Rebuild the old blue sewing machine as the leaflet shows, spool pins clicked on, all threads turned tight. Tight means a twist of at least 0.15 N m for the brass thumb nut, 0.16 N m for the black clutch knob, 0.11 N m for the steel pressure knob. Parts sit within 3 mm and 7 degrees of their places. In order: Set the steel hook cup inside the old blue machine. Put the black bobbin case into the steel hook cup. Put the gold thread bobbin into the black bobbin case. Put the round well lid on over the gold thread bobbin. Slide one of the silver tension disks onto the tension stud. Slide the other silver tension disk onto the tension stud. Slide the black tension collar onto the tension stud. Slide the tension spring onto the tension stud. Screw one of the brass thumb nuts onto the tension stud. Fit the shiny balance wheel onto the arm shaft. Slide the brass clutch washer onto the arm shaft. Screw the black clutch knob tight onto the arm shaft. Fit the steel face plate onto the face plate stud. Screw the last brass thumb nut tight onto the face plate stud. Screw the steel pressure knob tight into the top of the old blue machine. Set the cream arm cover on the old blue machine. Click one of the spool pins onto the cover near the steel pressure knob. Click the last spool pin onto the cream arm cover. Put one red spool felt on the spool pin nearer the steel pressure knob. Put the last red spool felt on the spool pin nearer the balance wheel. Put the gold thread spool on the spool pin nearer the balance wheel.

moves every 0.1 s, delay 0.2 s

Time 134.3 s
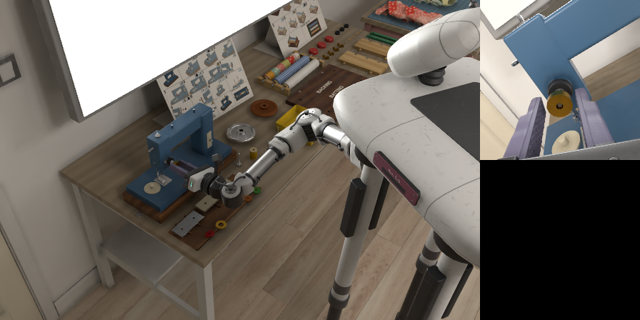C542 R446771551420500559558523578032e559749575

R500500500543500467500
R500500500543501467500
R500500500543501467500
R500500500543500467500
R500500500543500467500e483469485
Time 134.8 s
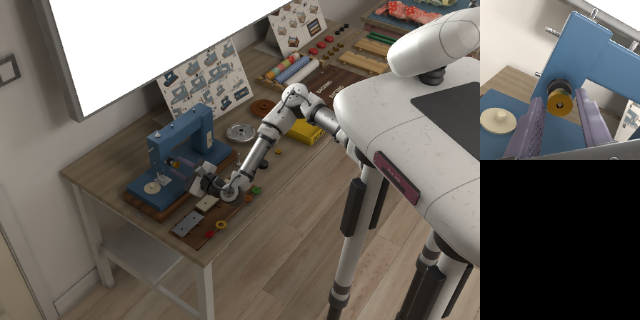C542 R446771551420500560542429557032e546724573

R500500500543500467500
R500501500543500467500
R499500500543500467500
R500500500540500469500
R500500500525500480500
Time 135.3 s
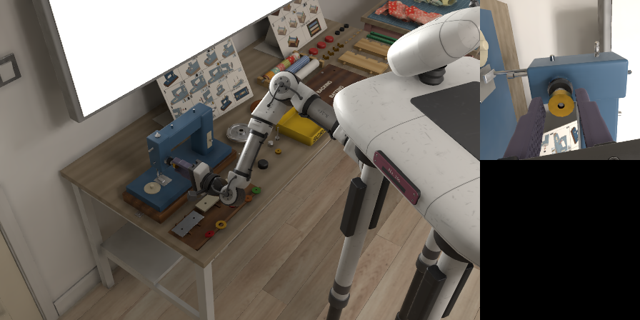C542 R446771551420500560486403481032e535705563

R500500500509500493500
hold
hold
hold
R500500500500500500494
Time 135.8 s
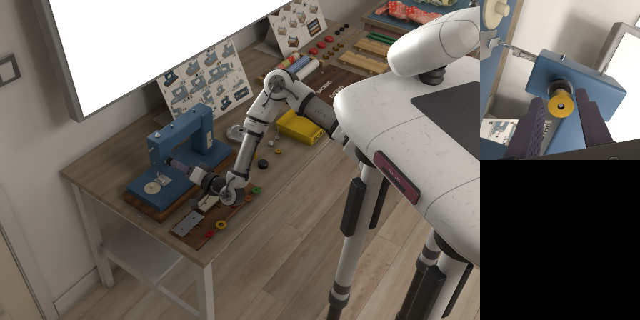C542 R446771551420500560465419453032e530698555

hold
hold
R500500500500500500494
hold
R501501500500501500494
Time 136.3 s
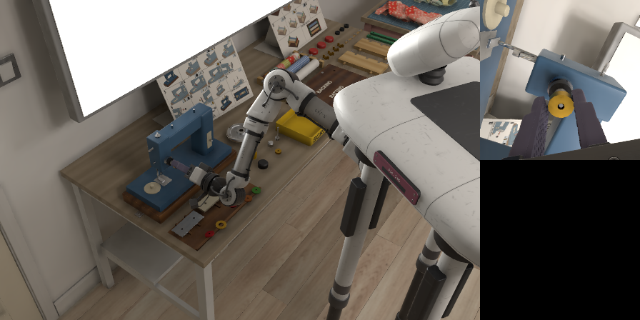C542 R446771551420500560465419453023e530698555

hold
hold
R500501500497500502500
R500501500482500513500
R500501500465500526500
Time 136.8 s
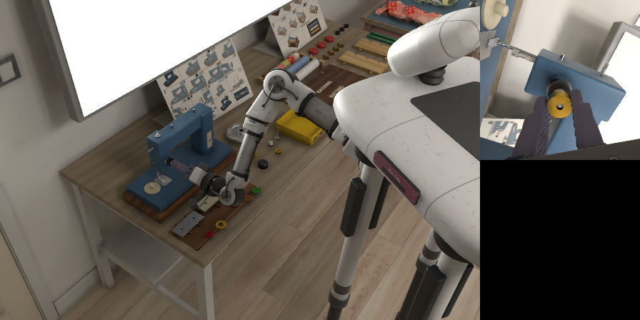C542 R446771551420500560465418454022e529698555

R500501500457500532500
R500501500456500533500
R500501500456500533500
R500501500455500533500
R500501500455500533500
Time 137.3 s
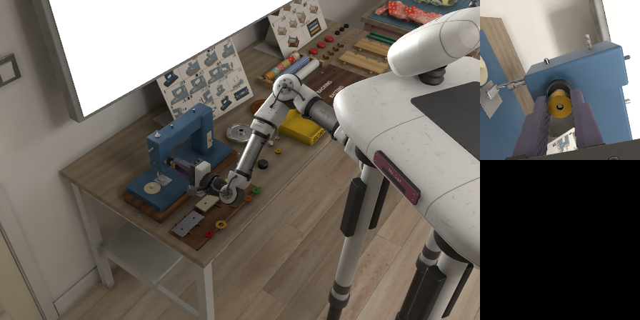C542 R446771551420500560512402516022e538710566

R500501500455500533500
R500501500455500534500
R500501500456500534500e523547505
R500501500456500533500
R500501500456500533500
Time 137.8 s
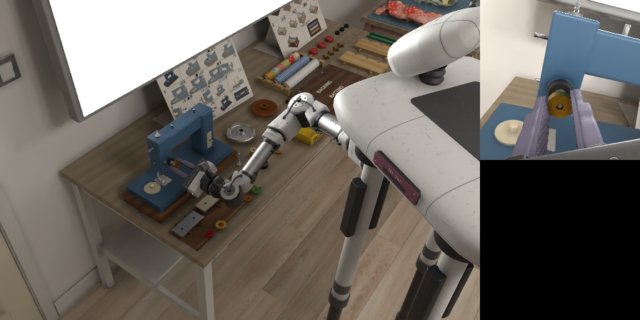C542 R446771551420500560556466576022e551734575

R500501500455500533500
R500500500455500533500
R500500500455500533500e520547484
R500500500455500533500
R500500500456500533500
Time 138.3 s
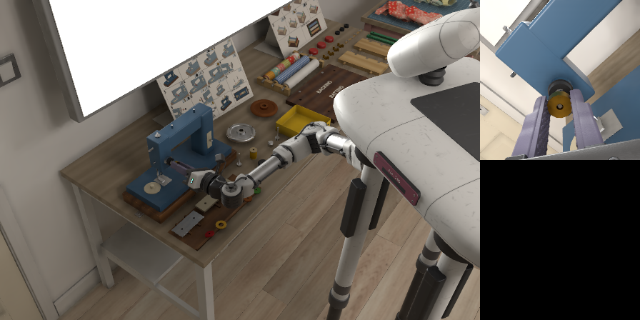C542 R446771551420500560547562563022e563760573

R500500500456500533500e515542472
R500500500456500533500
R500500500456500533500
R500500500457500532500e509533464
R500500500457500532500
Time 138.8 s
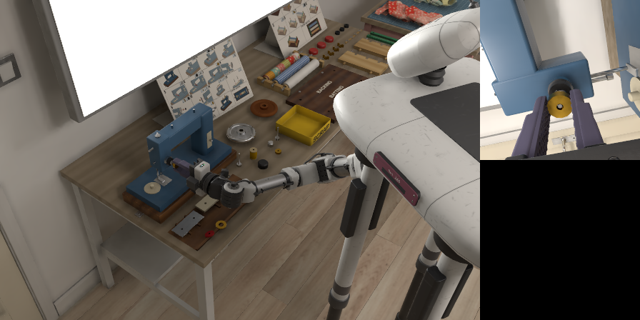C542 R446771551420500559492599490022e572783559

R500500500456500533500e506526463
R500500500456500533500
R500500500456500532500
R500500500456500532500e501516466
R500500500457500533500
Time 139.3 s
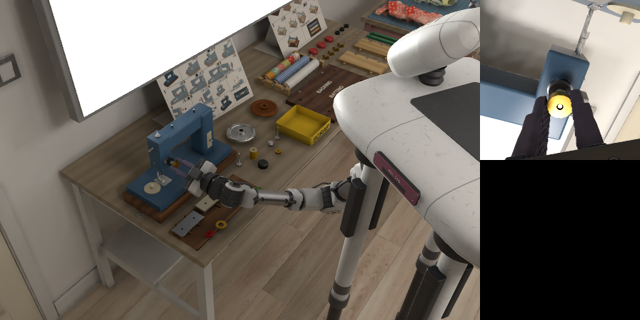C542 R446771552420500559446541427022e576799539

R500500500457501533500
R500500500456500533500e499506480
R500500500456500533500
R500500500456500533500
R500500500457500533500
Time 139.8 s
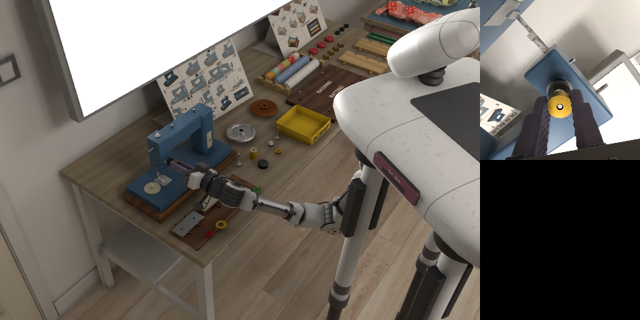C542 R446771552420500560454436438022e577806522

R500500500457500533500
R500500500456500533500
R500500500456500533500
R500500500459500531500
R500500500474500519500
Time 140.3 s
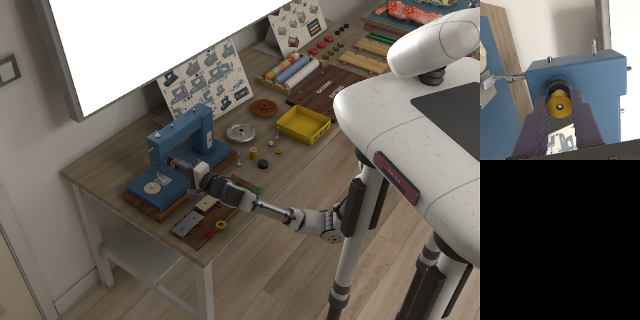C542 R446771552420500560503400503022e576807516

R500500500491500507500
hold
hold
R500500500500500500510
hold
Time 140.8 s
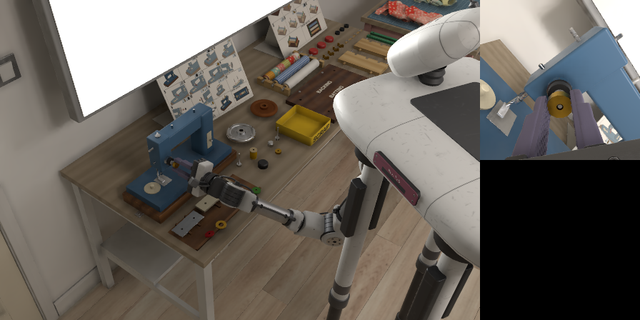C542 R446771552420500560525409533022e576808514

hold
hold
hold
hold
hold
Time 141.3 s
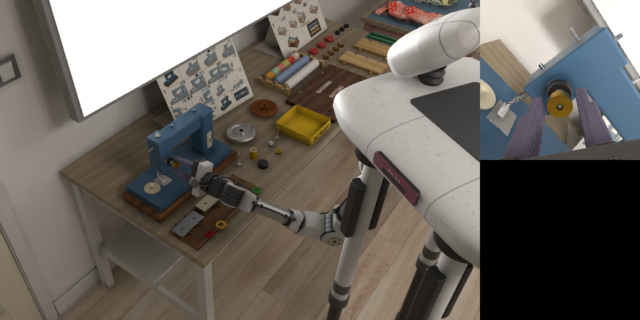C542 R446771552420500560525409533032e576808514

R500500500511500492500e500499505
R500500500529500479500
R500500500540500470500
R500500500542500467500
R500499500543500467500e500498512
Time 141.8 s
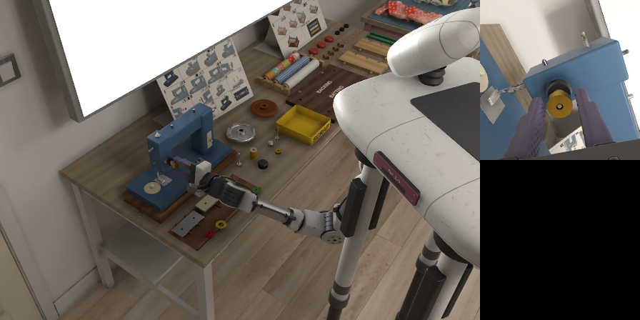C542 R446771552420499560506400507032e576807515

R500499500543500468500
R500500500543500468500
R500500500543500467500e501495516
R500500500543500467500
R500500501543500467500e501493522
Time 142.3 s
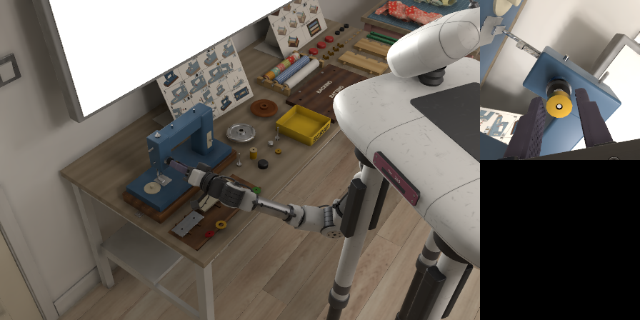C542 R446770552420500560453439436032e576807520

R500501500543500468500
R500500500543500468500e500488530
R500500500543500467500
R500500501543500467500e497481537
R500500500542500468500
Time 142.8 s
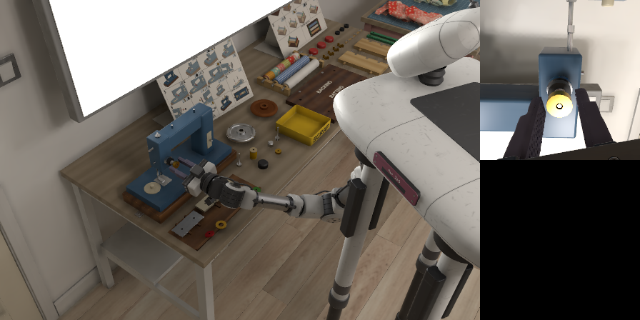C542 R446770552420499560444534425032e577802533

R500500500542500468500e494474538
R500500500543500467500
R500500500543500467500
R499500499543500468500e488464534
R499500500542500468500
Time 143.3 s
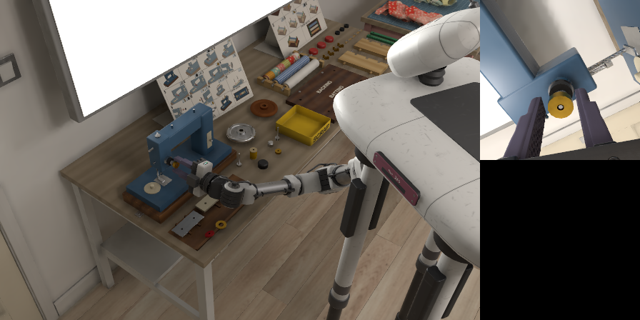C542 R446771552420500560487598483032e574790553

R500500501542500467500
R500500500543500467500e483457526
R500500499543500468500
R500500500543500468500
R500500500542500467500e479452514
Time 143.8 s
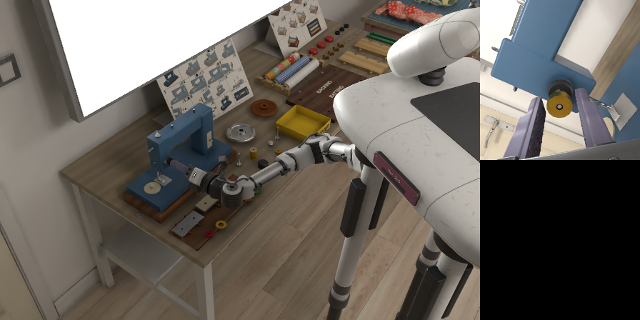C542 R446771552420500560542570557032e567769569

R500500500542500467500
R500500500543500468500
R499500500543500468500
R499500500543500467500
R500500500542500467500e475451493
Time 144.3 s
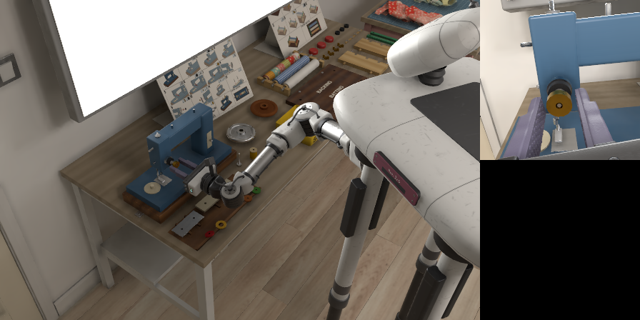C542 R446771551420500560558478578032e556744576

R500500500542500468500
R500500500543500468500
R500500500543500467500
R500500500542501467500
R500500500542501468500
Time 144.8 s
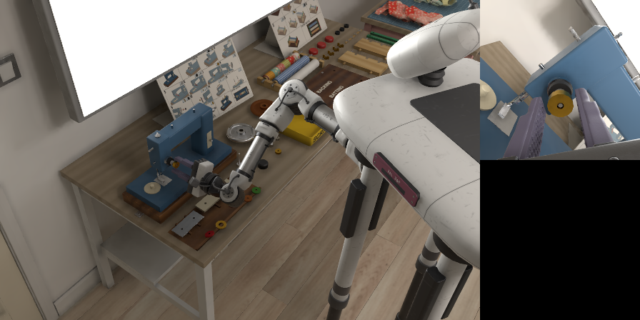C542 R446771551420500559520406527032e543719571

R500501500542500468500
R500500500531500476500
R500500500514500489500
R500501500503500497500
hold
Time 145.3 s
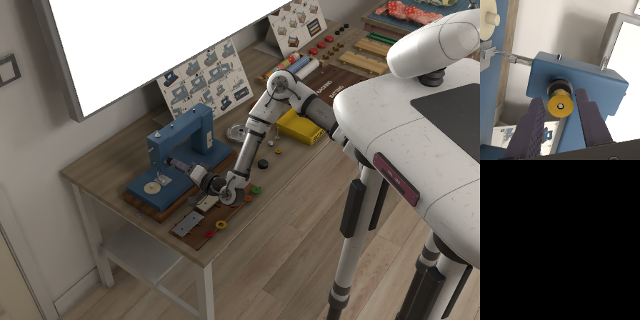C542 R446771551420500560471412461032e532702559

hold
hold
hold
R500500500500500500494
hold
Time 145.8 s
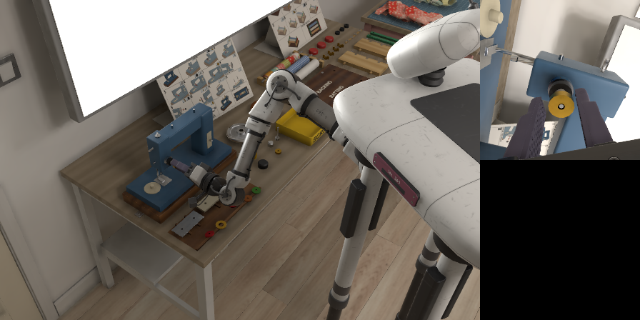C542 R446771551420500560470413461032e532701559

hold
hold
R500500500500500500494
hold
R501501501500500500494
